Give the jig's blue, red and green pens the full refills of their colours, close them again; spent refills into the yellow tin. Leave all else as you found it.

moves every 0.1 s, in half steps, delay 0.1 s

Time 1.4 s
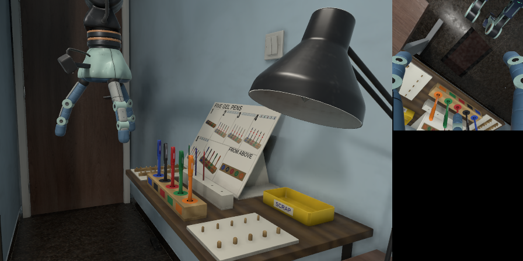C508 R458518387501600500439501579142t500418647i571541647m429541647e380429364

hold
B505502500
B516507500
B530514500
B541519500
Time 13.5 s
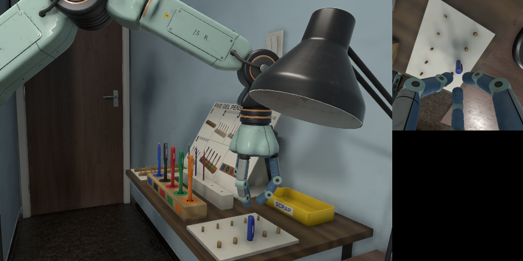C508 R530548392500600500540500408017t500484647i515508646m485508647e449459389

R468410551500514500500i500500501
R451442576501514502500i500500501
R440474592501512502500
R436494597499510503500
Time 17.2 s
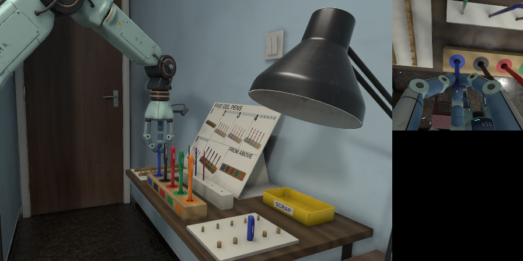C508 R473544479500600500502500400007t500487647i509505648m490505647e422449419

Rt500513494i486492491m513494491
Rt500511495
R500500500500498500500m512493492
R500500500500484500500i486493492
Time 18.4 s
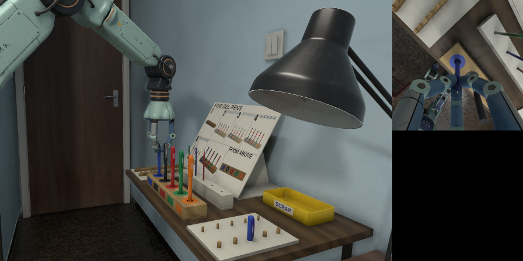C508 R473544480500600500572500431004t500490646i507507646m491503646e422449419

Rt500510495i490490493m514497493
hold
Ri489489492
R500500500501476502500t500509495i490490493m513497493
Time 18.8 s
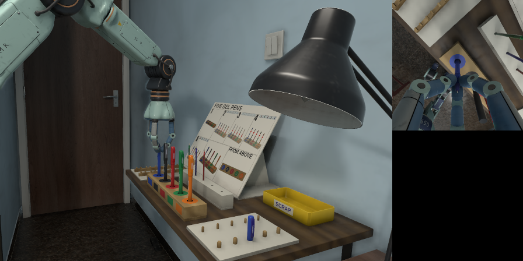C508 R473544480500600500573500431004t500490646i507506647m491504646e422449419

R500500500501434502500i491490493
R500500500500404500500t500508496m512498494
R500500500502394499500t500510495i489490492m513497493
R500498500502392499500i487490491m514496492
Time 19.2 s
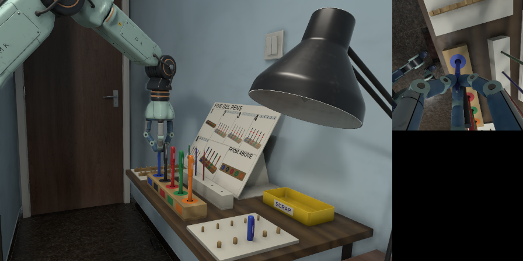C508 R473544480500600500599500488004t500490646i508505647m492505646e422449419

R500498500500392500500t500511494i486490490m514495492
R500500500500392500500i486490491
R500500500500392500500
R499498498500392500500
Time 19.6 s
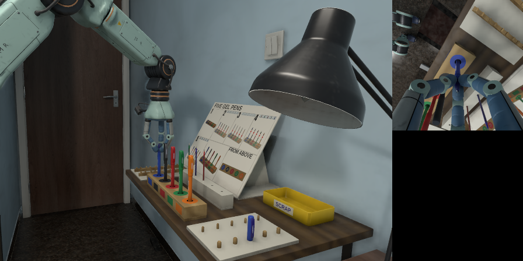C508 R473544480501600500576500565004t500490646i508506647m492505646e422449419

R500500500501394502500
R500500500501394502500
R500498500500392500500
R500498500500392500500
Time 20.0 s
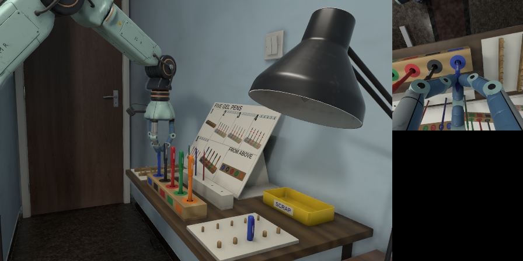C508 R473544480500600500515500599004t500490646i508506647m492505646e422449419

R500500500500392500500
R502500499502394499500
R500500500502392499500
R499500498500392500500
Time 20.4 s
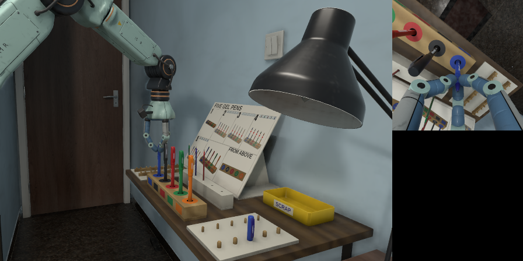C508 R473544480500600500430500572004t500490646i508506647m492505646e422449419

R500498500500394500500
R500498500500394500500
R500500500500392500500
R500500500502392499500
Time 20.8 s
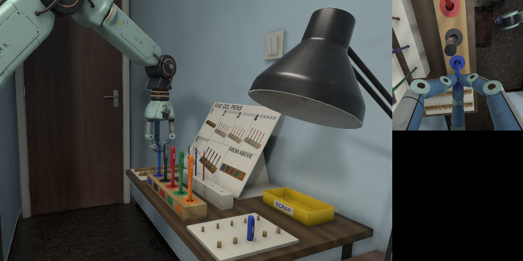C508 R473544480500600500400500508004t500490646i508506647m492506646e422449419

R500498500502394499500i486491491m513495493
R500500500500418500500
R500500500500460500500
hold
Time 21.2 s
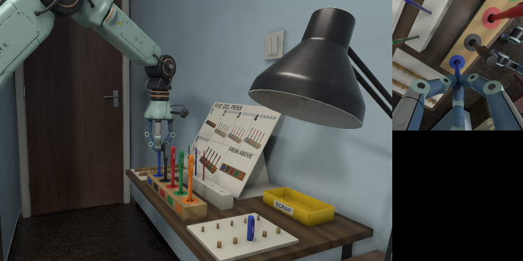C508 R473544480500600500417500445004t500490646i508506647m492506646e422449419

Rt500507497i490492494m509497496
hold
Rt500504498i495496497m505499498
Rt500500499i499500500m501500500
Rt500498500i502501500m498501500
